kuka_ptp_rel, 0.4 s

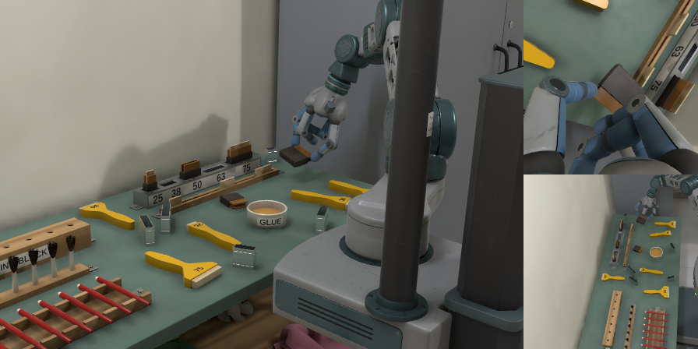R joints 74 -28 44 75 -40 52 -3, 537 -394 80, 31 26 -92, 94 -21 26, 55, tips 0 -38 157, -15 0 128, 0 36 159, 23 0 97. Torso joints 567. Base. Camera -534 1012 615, 62 -72 -33, -75 -66 2

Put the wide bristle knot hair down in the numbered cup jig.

PTP_REL {A1 9.59, A2 -18.08, A3 -9.69, A4 17.24, A5 7.09, A6 -24.37, A7 -33.23}
GRIP(40.6)
